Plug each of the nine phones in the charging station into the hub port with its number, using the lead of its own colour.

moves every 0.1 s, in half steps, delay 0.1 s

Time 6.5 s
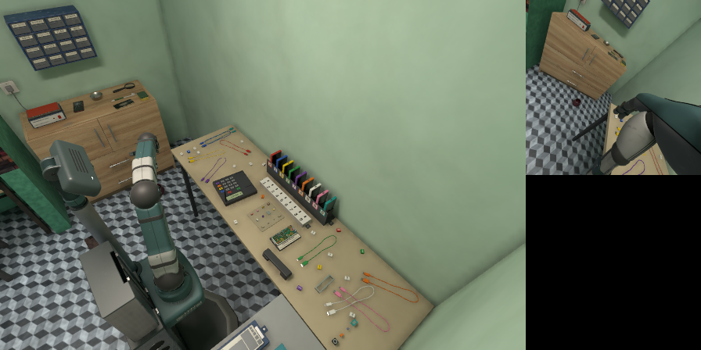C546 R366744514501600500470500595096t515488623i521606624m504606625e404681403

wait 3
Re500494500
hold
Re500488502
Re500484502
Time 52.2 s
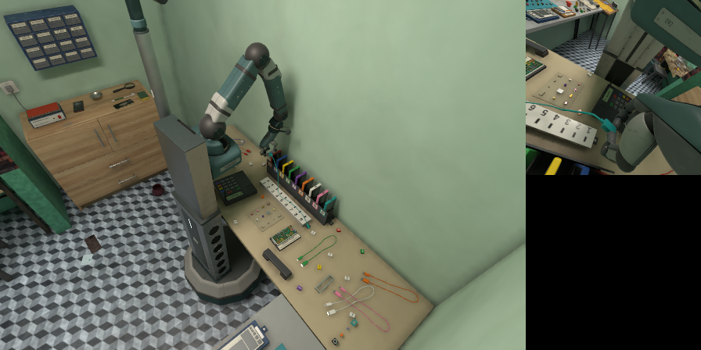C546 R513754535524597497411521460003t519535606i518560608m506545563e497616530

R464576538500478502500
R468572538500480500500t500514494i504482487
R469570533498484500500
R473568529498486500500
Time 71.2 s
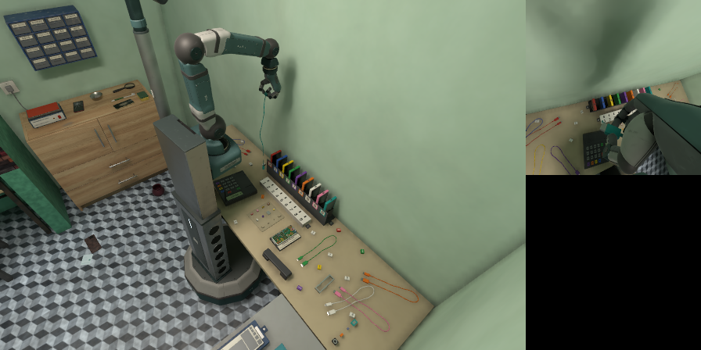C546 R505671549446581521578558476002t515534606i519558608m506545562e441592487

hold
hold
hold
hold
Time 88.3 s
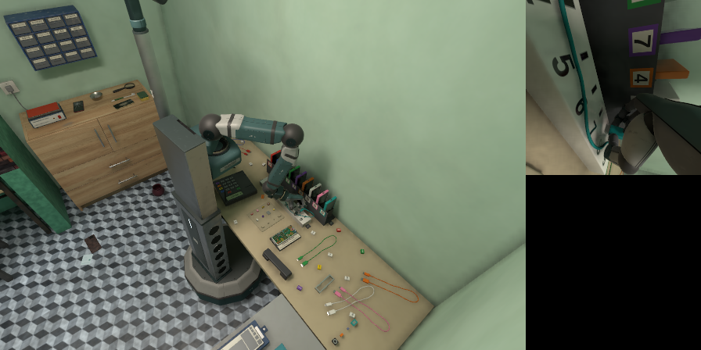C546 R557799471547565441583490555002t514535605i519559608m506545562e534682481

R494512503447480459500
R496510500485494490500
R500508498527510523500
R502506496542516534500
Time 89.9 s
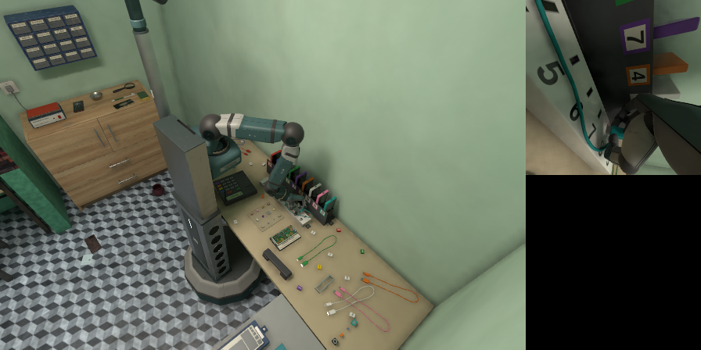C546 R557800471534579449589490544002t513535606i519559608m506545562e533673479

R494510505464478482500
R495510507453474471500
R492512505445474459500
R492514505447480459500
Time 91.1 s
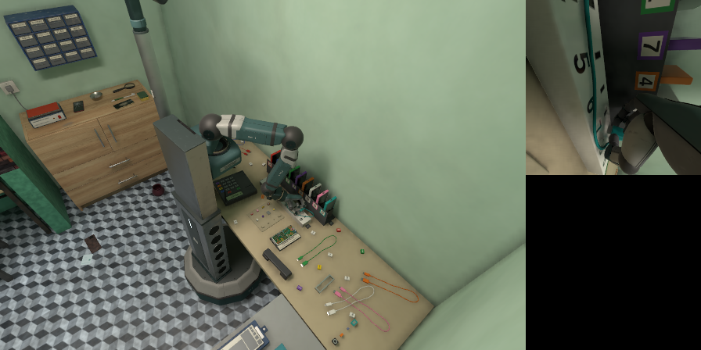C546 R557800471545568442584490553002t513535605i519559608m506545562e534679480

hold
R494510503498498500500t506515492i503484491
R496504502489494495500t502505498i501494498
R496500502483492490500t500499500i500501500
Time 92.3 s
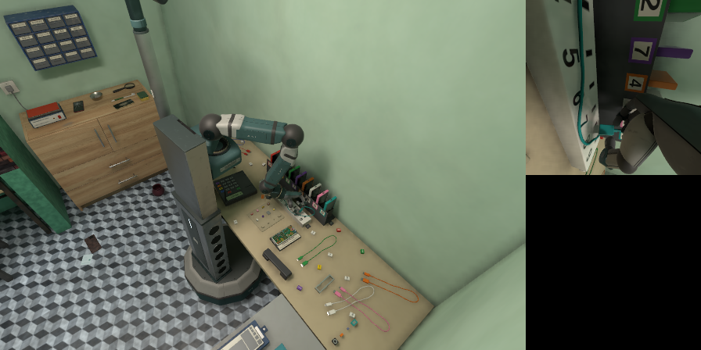C546 R557793471551560439581491558012t516528606i518565607m506545570e534676481

hold
hold
hold
hold
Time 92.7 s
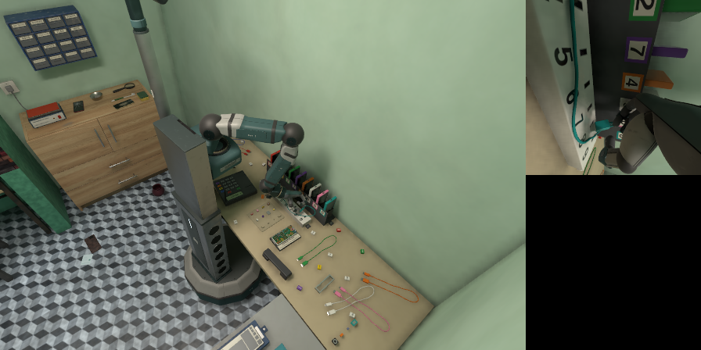C546 R557792471551560439581491558011t517529606i518565607m506544574e534675481

hold
hold
hold
hold
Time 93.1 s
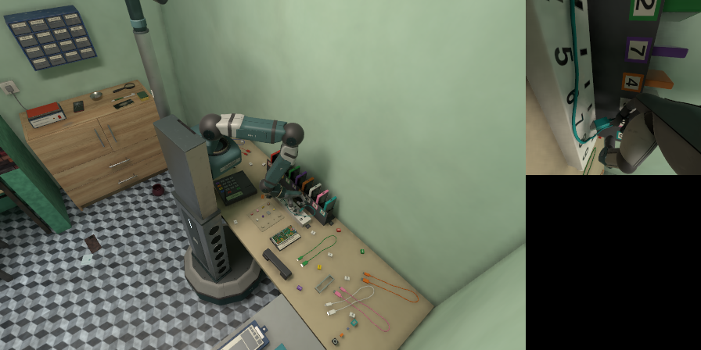C546 R557792471551560439581491558011t517529606i518565607m506544574e534675480

hold
Rt500501500i500499500
Rt500505500i500496500
hold
Ri500495500
Ri500495500
Rt500501500
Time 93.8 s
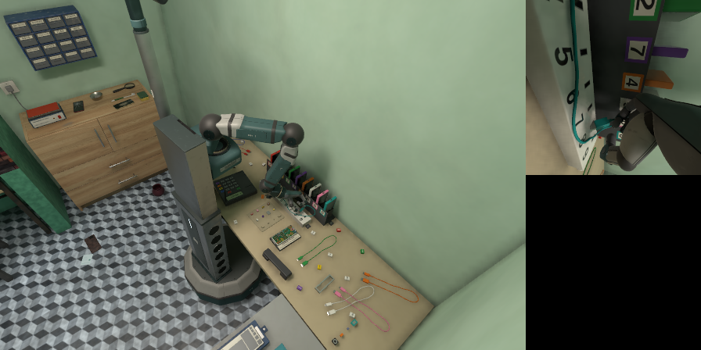C546 R557792471551560439581491558005t517533606i518562608m506544574e534675480

Rt500497500i500495500
R500504498t500496500i500495500
R500508498i500495500
R500510500i500495500
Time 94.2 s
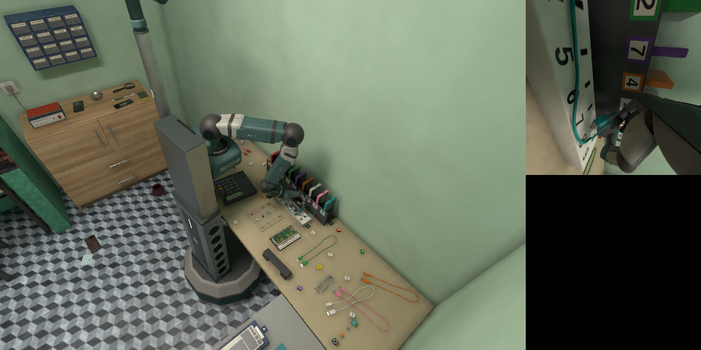C546 R557793471551560438581491558003t517532606i519556608m506544574e534676480

R500510500t501503499i501498498
R500508502494496497500t502512495i502492494m500500498
R500506504491494493500t500504500i500498500m500500501
R498504502498498498500t499503501m500500501
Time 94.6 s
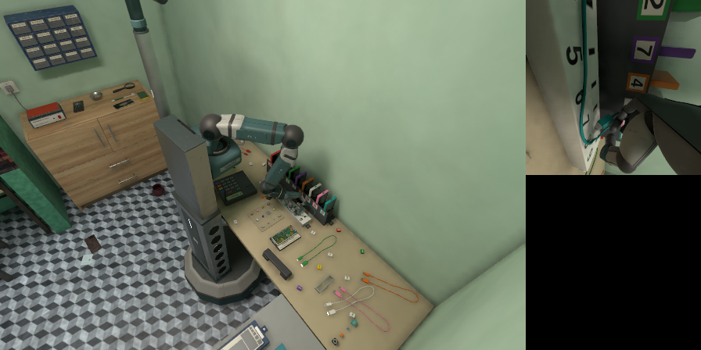C546 R557795471552559438580491559000t518534605i520551606m506544574e534678481

R496502500509504507500t499501503
R496502496515508510500t500503501
R497504494513508509500t500505500
R502504496504504504500t500505500
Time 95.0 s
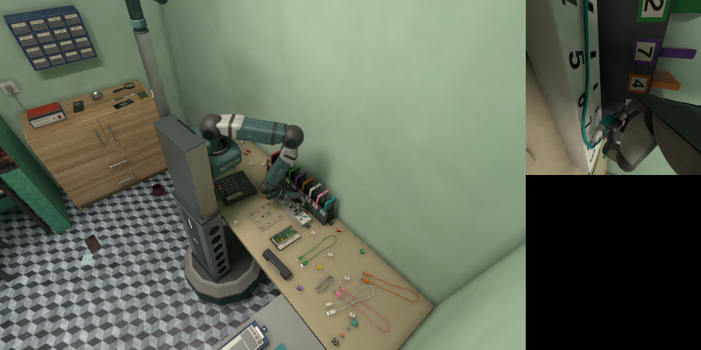C546 R556796471549562439582491557000t517537607i519551608m506543574e534677480

R504502500496498498500t501504498i501496498
R502502502493496495500t501502498i501497498m500500497
R500504502493496495500
Rm500500497
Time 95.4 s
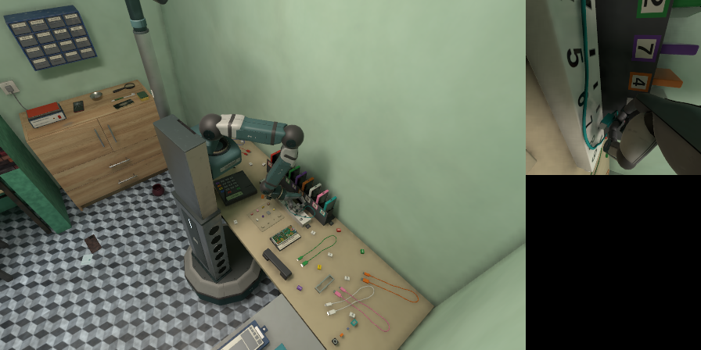C546 R557796471550562439582491557000t518540606i520551608m506544573e534679480

Rt500502499i500498499m500500497
Rm500500497
Ri500499499
Rt500501499
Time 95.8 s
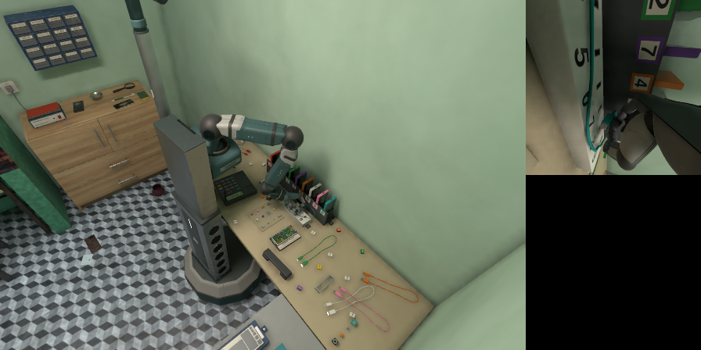C546 R557796471550561438581491558000t518539606i520551607m506544570e534679480

Rm500500499
hold
R500504500t500499500i500502500m500500501
R500508500t500494501i499509501m500500502
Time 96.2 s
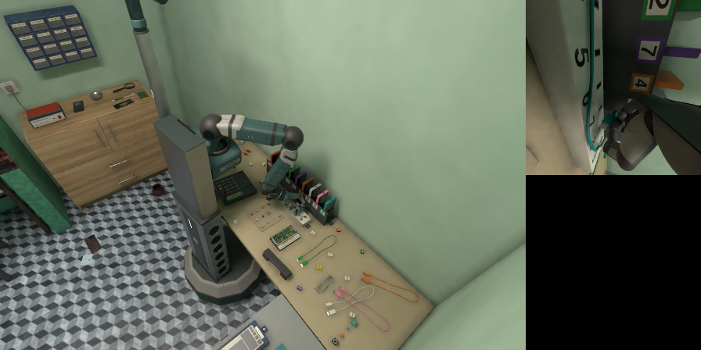C546 R557796471550561438581491558000t517539606i520551607m507544568e534679480

Rt500490501i498514501m500501504
R500502500t500490502i498514501
R500498500t500493501i498511501m500500502
R500496500t500497499i499507500m500500502
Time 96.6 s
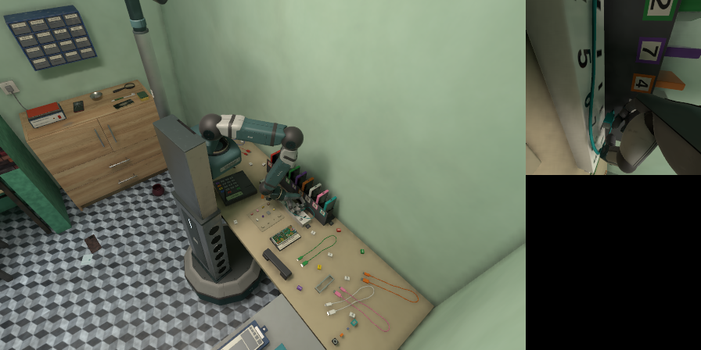C546 R557797471550561439581491558010t517529607i518565608m507544572e534680480

R500496500t500500499i500501500m500499502
R500496500i500498500
R500496502
R496494504i500498500
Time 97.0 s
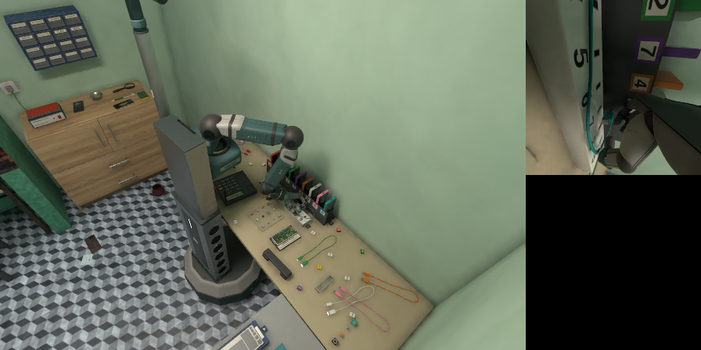C546 R557796471551561439581491558012t517528607i517568608m507544574e534679480

R493492507500498500500
R491490509
R489490507500498500500
R488492505
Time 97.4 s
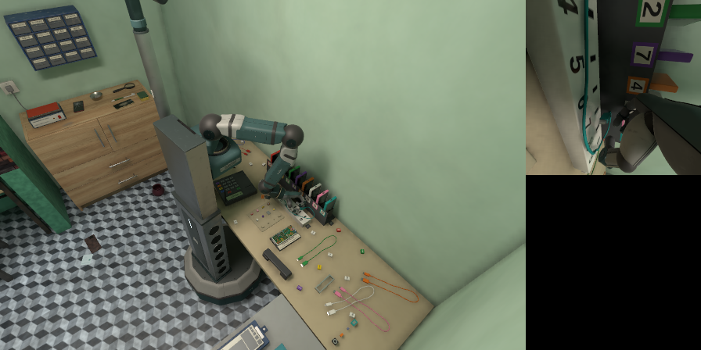C546 R556795472551561439581491559011t517528607i517566608m507543574e534678481

R494494503
hold
hold
R493472507500498500500t500499500i500501500
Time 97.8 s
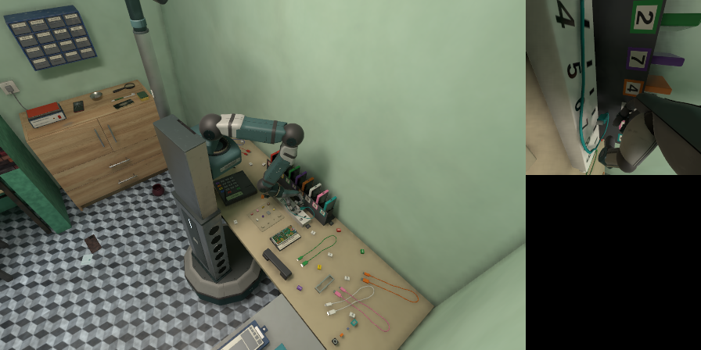C546 R554793473551561439580491559011t517528607i517566608m507543574e534677482

R483444512
R469424507
R451420497500502500500
R434428489502508500500
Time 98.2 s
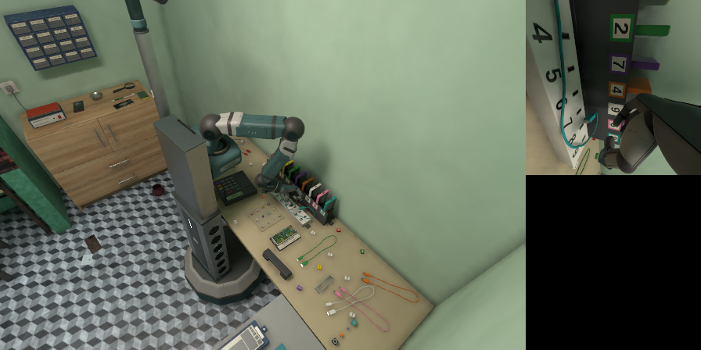C546 R550783475552561440580491560012t517528607i517567608m507543574e534668483

R424444488508512503500
R437476517523510508500
R465500532527506509500
R490506519
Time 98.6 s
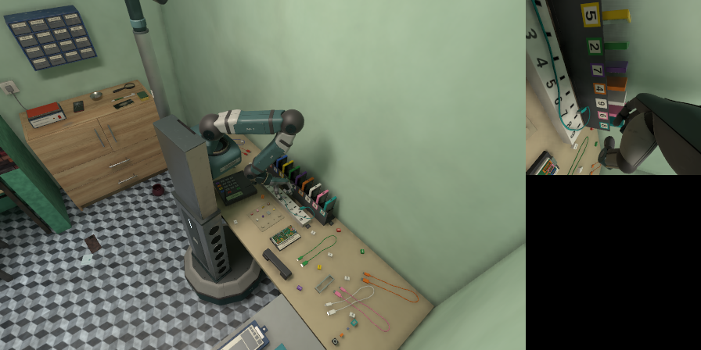C546 R536772476546568443583488554012t517528607i517567608m507543574e532659481

R498502504
hold
hold
R504510516511502507500
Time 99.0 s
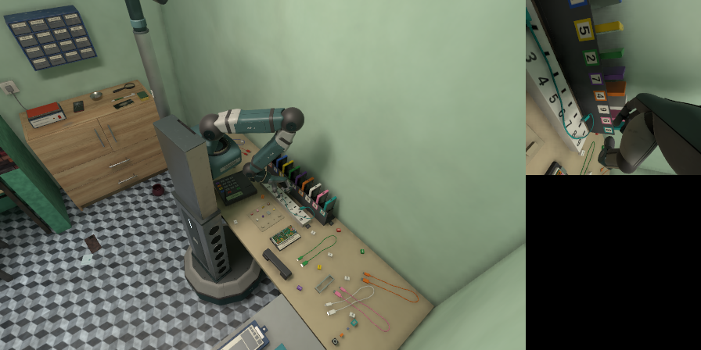C546 R534772478544572447584487552012t517528607i517567608m507543574e532659483

R505520532524506514500
R507526546534510519500
R504530558541514524500
R491532569543516526500
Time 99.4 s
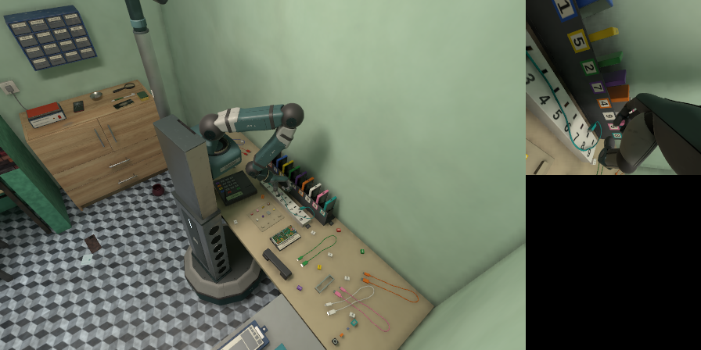C546 R535777485536583457587486547012t517528607i517567608m507543574e532655488

R478532575541516526500
R466534576539516526500
R458532575535516525500
R453530567528512521500
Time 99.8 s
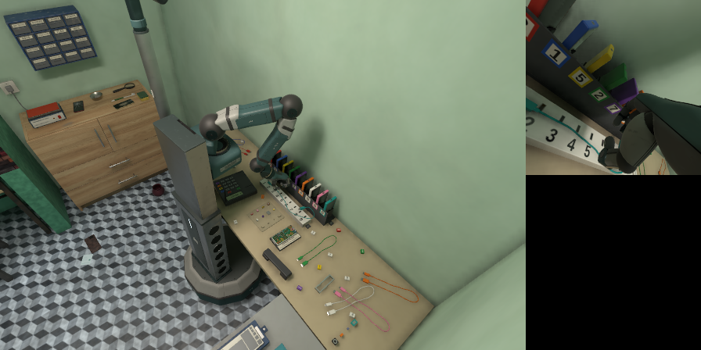C546 R530785501515597482594492532013t517528607i517567608m507543574e531654500

R452530557520506516500
R462524542513502511500
R475514529509500507500
R486508518
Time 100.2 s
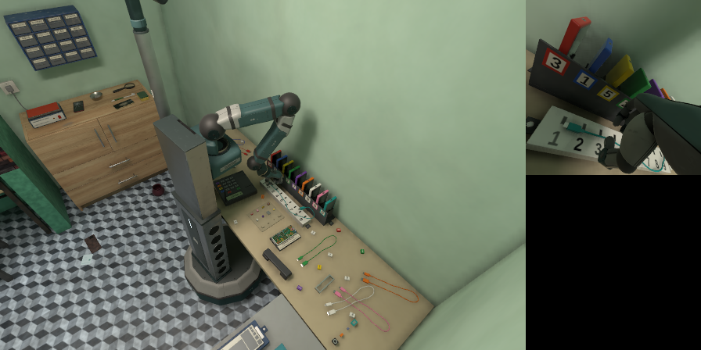C546 R520791513502600498597499525013t517528607i517567608m507543574e531659512

R493504509
hold
R498500502500500502500
hold
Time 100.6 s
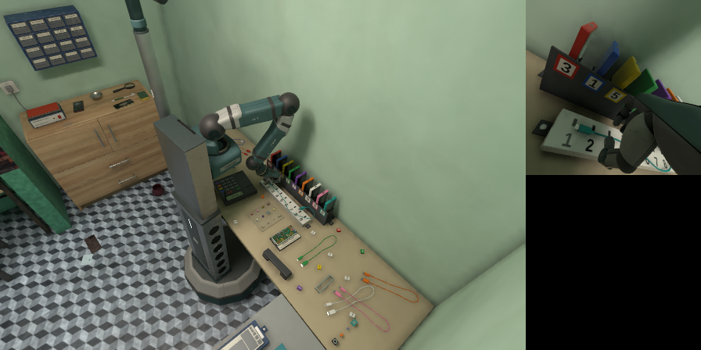C546 R518792516500600500597500525013t517528607i517567608m507543574e530661515

R500500500500500500500
hold
hold
R492514519500492500500
R484530536500484500500
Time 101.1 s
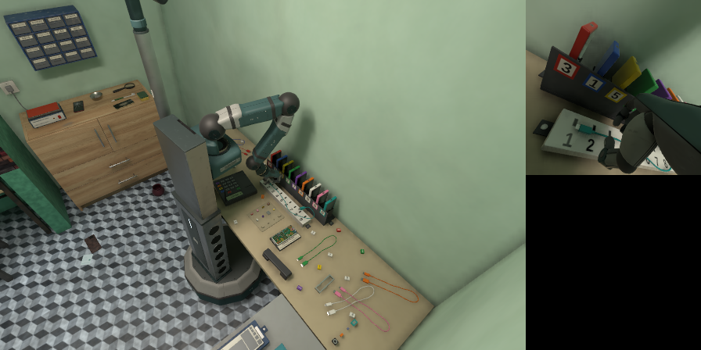C546 R518792516500600500597500526013t517528607i517567608m507543574e530662517

R484534536500486500500
R487532526500490500500
R493528513500494500500
R498522504
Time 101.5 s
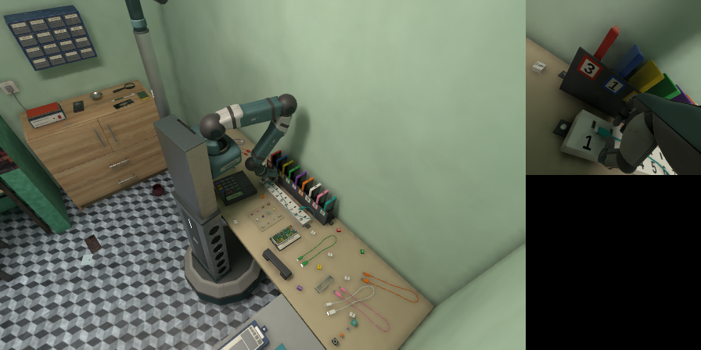C546 R515799522500600500594500535013t517528607i517567608m507543574e529668523

R498514502
hold
hold
hold
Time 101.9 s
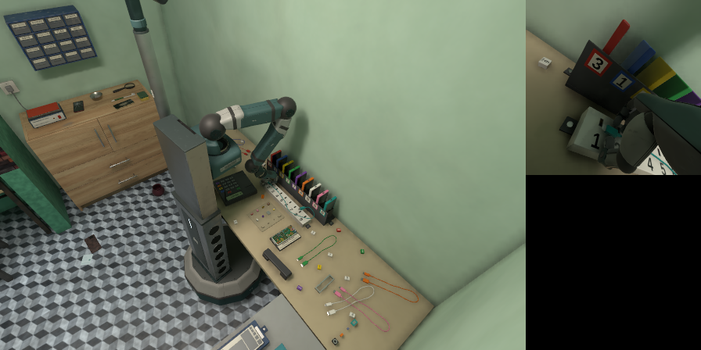C546 R515802523500600500593500536012t517528607i517567608m507543574e529672525

R500504500t500505500i500495500
R500508500
hold
Ri500496501
Ri500496501
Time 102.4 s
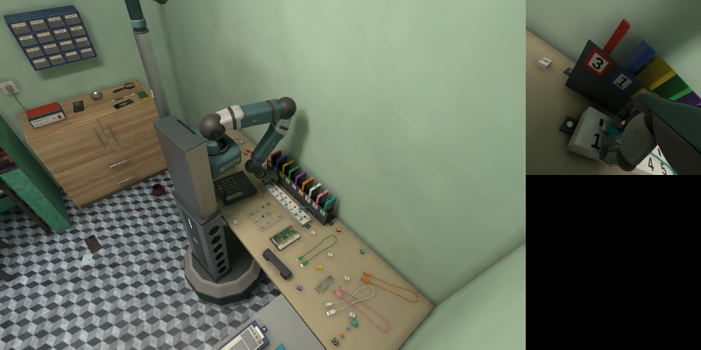C546 R515802523500600500593500536007t517531606i518563607m507543574e529672525

Rt500498500i500496501
Rt500496500i500496501
Ri500496500
Ri500496500
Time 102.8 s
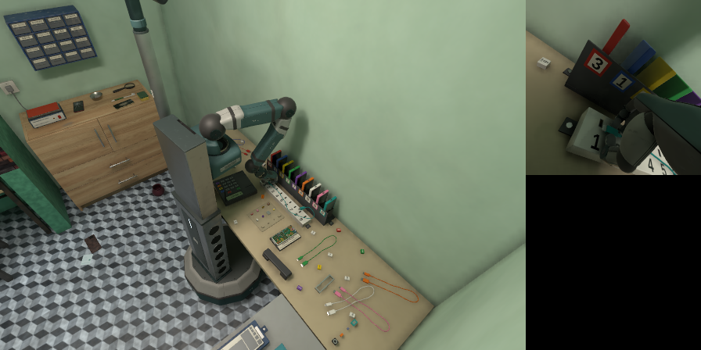C546 R515802523500600500593500536006t517530606i518559607m507543574e529672525

Ri500496501
Ri500496501
Ri500496501
Ri500496500
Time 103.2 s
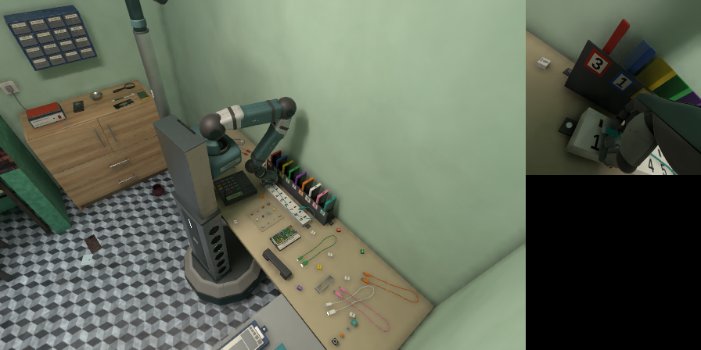C546 R515802523500600500593500536006t517529606i519556607m507543574e529672525

Rt501504499i501498499
Rt501511496i501493496m500500497
Rt502517493i503487492
R498506498t501516492i503486491m500500497
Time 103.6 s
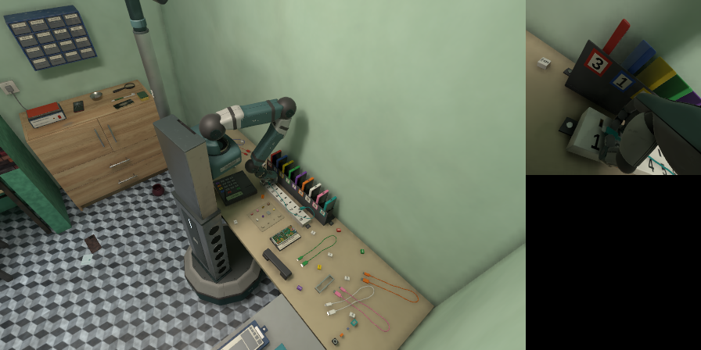C546 R515802523500600500593500536003t518531606i519555607m507543573e529672525

Rt501516491i504483490m500500497
Rm500500497
Rm500500497
hold
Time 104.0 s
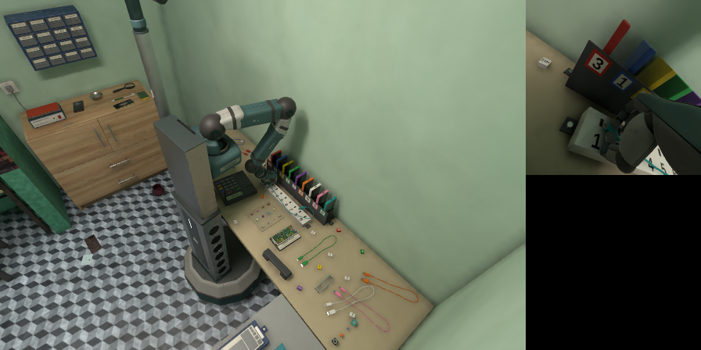C546 R515802523500600500593500536000t519534605i519555607m507544569e529672525

Rt500514493m500500497
hold
R498508500504506502500
R496508500512516503500i504482489m500500497
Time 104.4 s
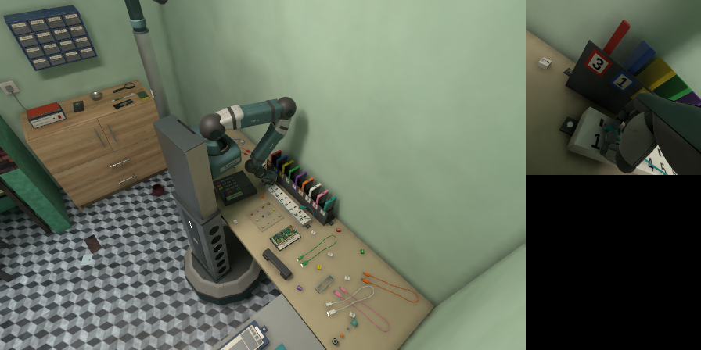C546 R515802523500600500593500536000t519534605i519555608m507544566e529672525

R492506503519526506500
R490506505523532508500
R490506505527534505500i504482488m500501499
R490506505527532505500
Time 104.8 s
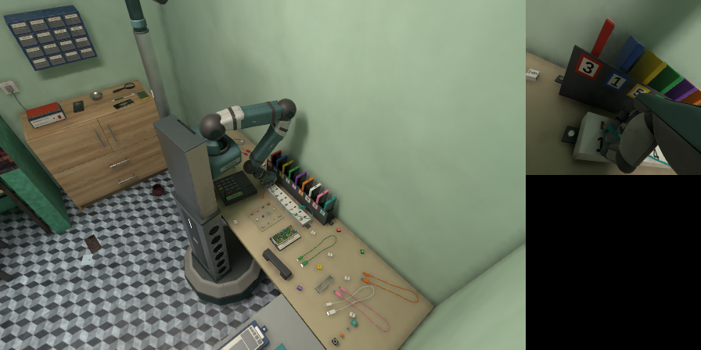C546 R514802525498599516599499516000t518534605i519555608m507544563e529676525

R490506505526532503500
R491506507530530501500
R491504509532528499500
R491506509532526497500
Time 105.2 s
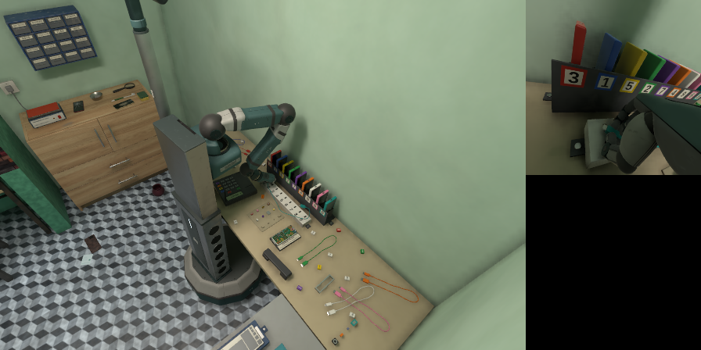C546 R512802527502594534600499495000t517535606i519554607m507545563e529681525

R491506509534526496500
R493506511536524494500
R495508511535520492500
R495508511535518490500
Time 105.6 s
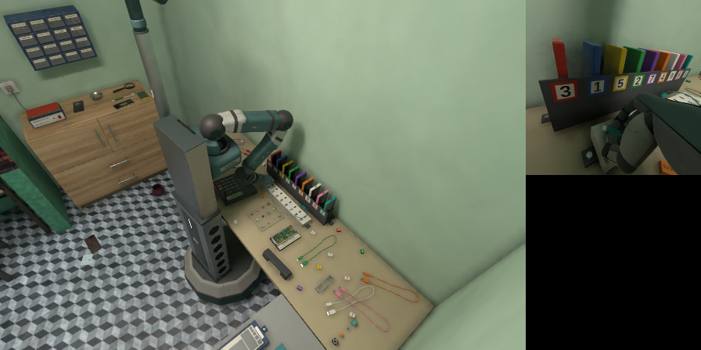C546 R511802529514583554597499477000t517535606i519554607m507545563e527692527

R497504510531516491500
R499498506523510494500
R500490504516506496500
R500480502
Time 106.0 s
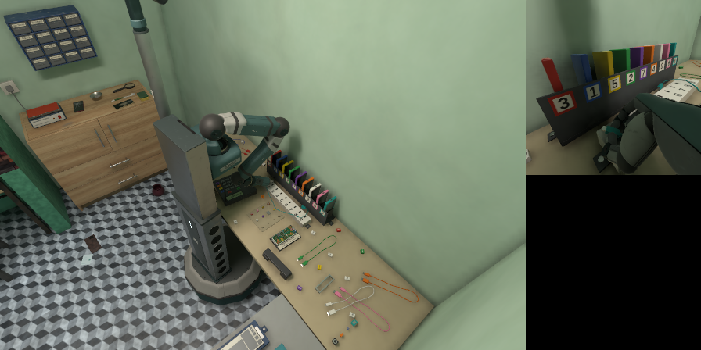C546 R511801532524568569594500466000t517535606i519555608m507545563e524702528

R500480500
hold
hold
hold
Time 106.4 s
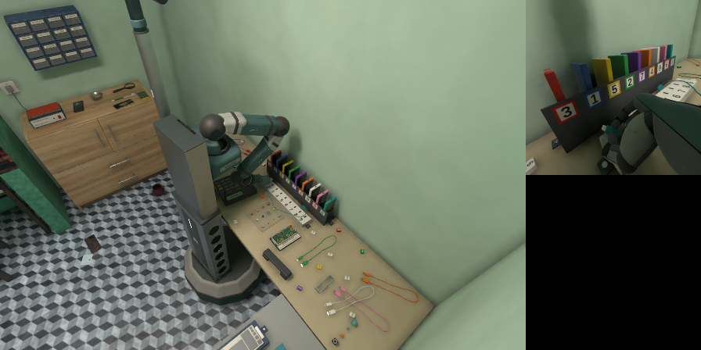C546 R511798532526566571594501465000t517535606i519555608m507545563e524700528

hold
hold
hold
hold
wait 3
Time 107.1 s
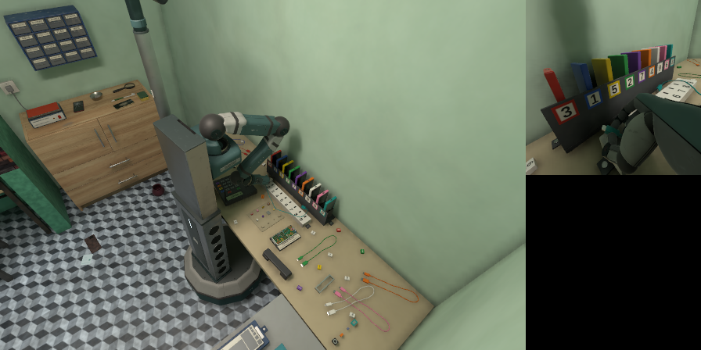C546 R511798532526566571594501465000t517535606i519555608m507545563e524700528

R500498500
R502490502497500506500
R502482502492500517500
R502476502487498526500
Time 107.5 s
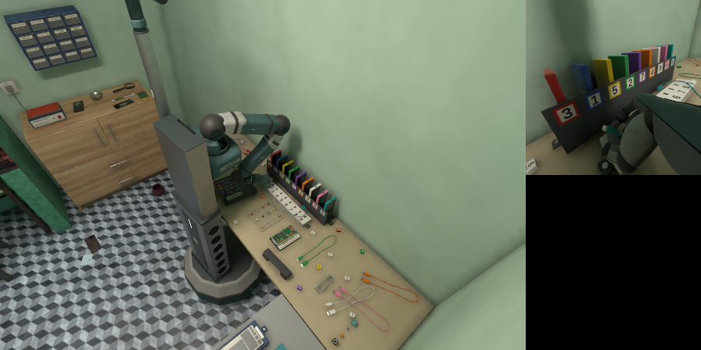C546 R511797532523568569594503465000t517535606i519555608m507545563e525698528

R502474502483496530500
R502474502479496532500
R502472502478494537500t502513493i504482487
R504460502478494537500
